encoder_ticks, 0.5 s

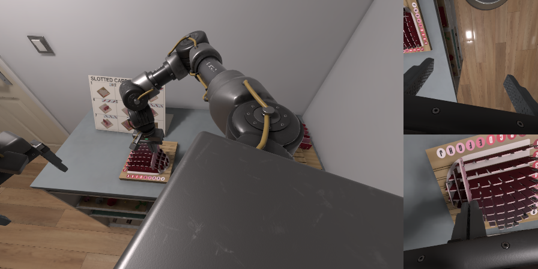R joints 88 53 -111 108 -68 -9 -146, 454 -381 124, 0 -1 -100, 94 33 0, 1. L joints 135 -11 -122 95 -44 40 -159, 454 -56 394, 0 0 -100, 0 100 0, 110. Torso joints 856. Base. Head -66 49. Camera 83 -71 729, 27 -60 -75, -91 -41 0
3045,2655,782,3273,1270,1950,384,1,3584,1918,663,3128,1548,2509,235,110,856,0,0,2048,1302,2605

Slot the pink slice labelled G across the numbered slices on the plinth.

3024,2649,779,3258,1287,1938,374,0,3584,1918,663,3128,1548,2509,235,110,856,0,0,2048,1303,2605
